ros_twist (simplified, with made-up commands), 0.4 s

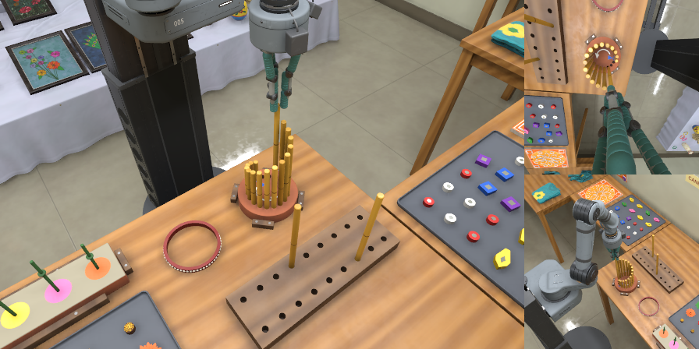R 437 9 262, 1 0 -100, -71 -70 -1, 11. Base. Camera 879 -428 752, -49 44 -75, 67 74 -1

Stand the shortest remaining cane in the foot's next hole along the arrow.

twist: {linear: {x: 0.002, y: -0.004, z: -0.005}, angular: {x: 0.00, y: 0.00, z: 0.00}}
gripper: {position: 0.007}
cmd_vel: {linear: {x: 0.000, y: 0.000}, angular: {z: 0.000}}
